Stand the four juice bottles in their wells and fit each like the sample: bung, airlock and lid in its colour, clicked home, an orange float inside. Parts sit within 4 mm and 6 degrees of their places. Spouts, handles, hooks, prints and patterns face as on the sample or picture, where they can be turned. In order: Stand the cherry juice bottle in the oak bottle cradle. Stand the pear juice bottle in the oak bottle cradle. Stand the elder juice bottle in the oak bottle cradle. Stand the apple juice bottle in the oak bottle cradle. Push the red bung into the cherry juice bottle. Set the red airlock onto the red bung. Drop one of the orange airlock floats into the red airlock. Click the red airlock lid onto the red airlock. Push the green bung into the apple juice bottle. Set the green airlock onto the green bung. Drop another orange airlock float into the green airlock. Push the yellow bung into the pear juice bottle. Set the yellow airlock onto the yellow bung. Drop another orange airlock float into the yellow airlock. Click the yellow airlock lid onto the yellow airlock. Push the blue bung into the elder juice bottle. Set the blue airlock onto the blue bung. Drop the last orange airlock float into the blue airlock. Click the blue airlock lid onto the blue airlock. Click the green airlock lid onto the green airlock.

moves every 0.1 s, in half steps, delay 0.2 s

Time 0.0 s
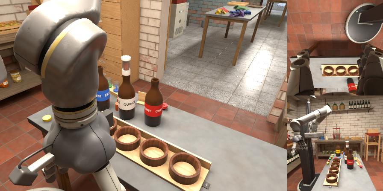C531 R475589309500600500422500562152t500408676i530590678m500590678r470590678e459481398

hold
Ri500503499r500503499
Ri500513494r500513494
Ri500520490r500520490
Ri500528483r500528483
Ri500522485r500522485
Ri500512491r500512491
Ri500506494r500506494
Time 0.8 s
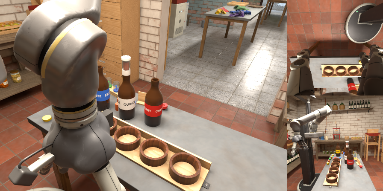C531 R475589309500600500422500562152t500407676i530615665m500590678r470615665e459481398

hold
Rt500501500m500499500
R501498509t500509500m500491500
R507496524t500512500m500488500
R516496548500494500500t500511500m500489500
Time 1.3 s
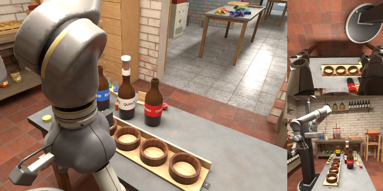C531 R475589309500600500422500562152t500408676i530619662m500589678r470619662e459481398

R521496570500488500500t500509499m500490499
R523498583500478500500t500508499m500489499
R524498588501470502500t500507499m500489499
R524498581501466502500t500506500m500488500
R522498572501464502500t500507500m500487500
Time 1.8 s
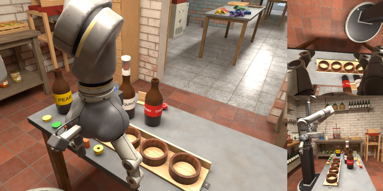C531 R479589324500600500416500554125t500423676i530619662m500572678r470619662e453480410

R520498569501462502500t500508500m500487500
R520498569501462502500t500509500m500488500
R520500569501464502500t500509500m500488500
R521500566500464500500t500509500m500488500
R521498566500464500500t500509500m500488500
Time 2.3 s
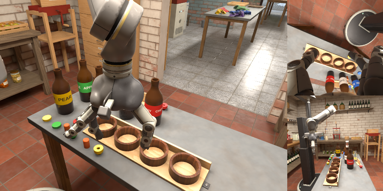C531 R486588346498600500402498518094t500434676i530619662m500552678r470619662e443475422

R519498567501464502500t500510500m500495500
R519498567501464502500t500510500m500495500
R519498567501464502500t500510500m500496500
R519498567500464500500t500511500
R519498567500464500500t500512500
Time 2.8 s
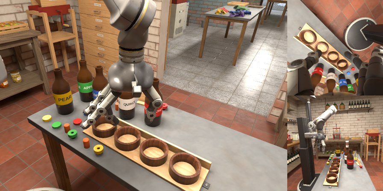C531 R491588365497600499401497483070t500447676i530619662m500540678r470619662e435472429

R519498567501464502500t500501500m500498500
R519498567501462502500t500509499i500503497m500484497r500503497
R519496567500464500500t500504500i500506495m500499500r500506495
R520496569500464500500t500512498i500504496m500488497r500504496
R519496567500464500500t500502500i500505496m500508501r500505496
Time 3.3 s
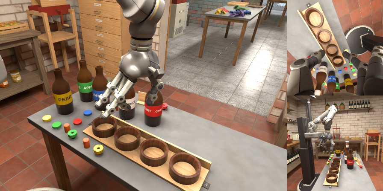C531 R497587383497600498414496450049t500458676i530618662m500530677r470618662e428470433

R519498567500464500500i500503497r500503497
R519498567500464500500m500509502
R519496567500464500500
R519496567500464500500
R519496567500464500500
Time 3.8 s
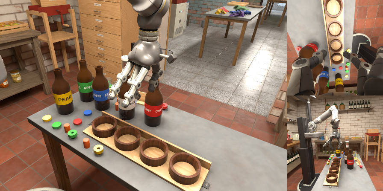C531 R502586402497600496436495423051t500462676i530624657m500536678r470624657e424470437

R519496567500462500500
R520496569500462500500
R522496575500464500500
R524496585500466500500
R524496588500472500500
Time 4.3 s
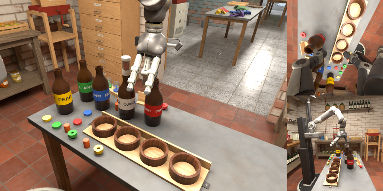C531 R508585421498600495468494405052t500461676i530624657m500536678r470624657e422471439

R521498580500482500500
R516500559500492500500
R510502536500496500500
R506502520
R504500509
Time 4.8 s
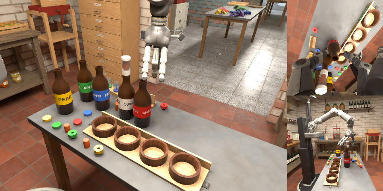C531 R513585442499600493487493401052t500461676i530624657m500536678r470624657e423476442

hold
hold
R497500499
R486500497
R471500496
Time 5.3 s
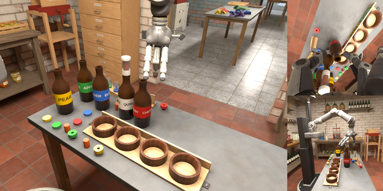C531 R514585443499600493487493401052t500461676i530624657m500536678r470624657e424478442

R453502491502496499500
R444506490500494500500e458474509
R456508492e468486510
R473510496
R489508498
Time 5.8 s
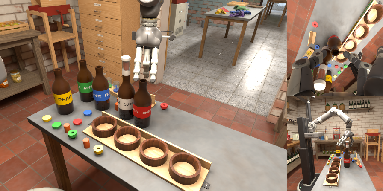C531 R503586442500600494490494401052t500461676i530624657m500536678r470624657e417473444

R497504499
hold
R500500500
hold
hold
R499516498
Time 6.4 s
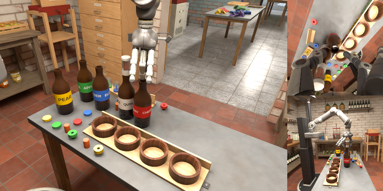C531 R501587441499600494490494401052t500461676i530624657m500536678r470624657e414472445

R499534498t500504500m500496500
R499552498t500512500m500488500
R497558499m500488500
R497544499t500512500m500488500
R498528501t500503499m500495498
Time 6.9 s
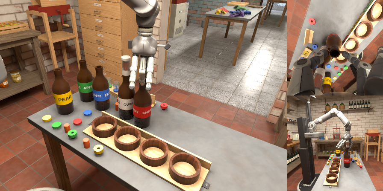C531 R501596441499600494489494401039t500467676i530624657m500530678r470624657e416475446

R500514500t500513495i500495504m500477491r500495504
Rt500524489i500493506m500460480r500493506
Rt500530486i500493506m500454474r500493506
R500500500i500492506m500455475r500492506
Rt500531486i500492506m500453474r500492506
